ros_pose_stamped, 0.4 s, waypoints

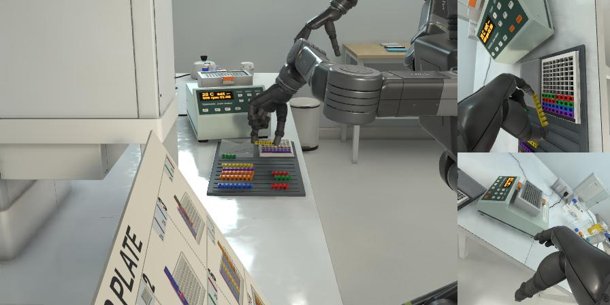R 344 -343 1059, 0 0 -100, 100 0 0, 96, tips 15 -12 123, 21 106 124, 4 106 125, -13 107 122, -28 104 102. L 509 30 900, 18 37 -91, -65 74 17, 46, tips 15 -4 124, 15 -87 125, 6 -44 70, -10 -40 62, -22 -40 56. Base. Camera 538 1297 1280, 5 -95 -31, -100 -4 -1
right_pose: {position: {x: 0.3438, y: -0.3435, z: 1.0593}, orientation: {x: -0.707, y: -0.707, z: 0.000, w: 0.001}}
right_gripper: {position: 0.0960}
right_thumb: {thumb_x: 0.0150, thumb_y: -0.0120, thumb_z: 0.1231}
right_index: {index_x: 0.0211, index_y: 0.1056, index_z: 0.1242}
right_middle: {middle_x: 0.0040, middle_y: 0.1063, middle_z: 0.1253}
right_ring: {ring_x: -0.0125, ring_y: 0.1067, ring_z: 0.1216}
right_little: {little_x: -0.0281, little_y: 0.1044, little_z: 0.1022}
left_pose: {position: {x: 0.5091, y: 0.0300, z: 0.9000}, orientation: {x: -0.330, y: 0.920, z: 0.145, w: 0.152}}
left_gripper: {position: 0.0464}
left_thumb: {thumb_x: 0.0147, thumb_y: -0.0041, thumb_z: 0.1239}
left_index: {index_x: 0.0151, index_y: -0.0873, index_z: 0.1254}
left_middle: {middle_x: 0.0064, middle_y: -0.0437, middle_z: 0.0695}
left_ring: {ring_x: -0.0096, ring_y: -0.0404, ring_z: 0.0623}
left_little: {little_x: -0.0217, little_y: -0.0396, little_z: 0.0559}
base: {forward: 0.0000, left: 0.0000, turn_left: 0.000}

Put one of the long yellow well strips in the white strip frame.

right_pose: {position: {x: 0.3438, y: -0.3436, z: 1.0593}, orientation: {x: -0.707, y: -0.707, z: 0.000, w: 0.000}}
right_thumb: {thumb_x: 0.0149, thumb_y: -0.0120, thumb_z: 0.1231}
left_pose: {position: {x: 0.4995, y: 0.0182, z: 0.9000}, orientation: {x: -0.451, y: 0.849, z: 0.189, w: 0.199}}
left_gripper: {position: 0.0314}
left_thumb: {thumb_x: 0.0148, thumb_y: -0.0082, thumb_z: 0.1241}
left_index: {index_x: 0.0152, index_y: -0.0841, index_z: 0.1255}
left_middle: {middle_x: 0.0064, middle_y: -0.0437, middle_z: 0.0694}
left_ring: {ring_x: -0.0096, ring_y: -0.0399, ring_z: 0.0629}
left_little: {little_x: -0.0215, little_y: -0.0396, little_z: 0.0557}
base: {forward: -0.0001, left: 0.0004, turn_left: 0.000}
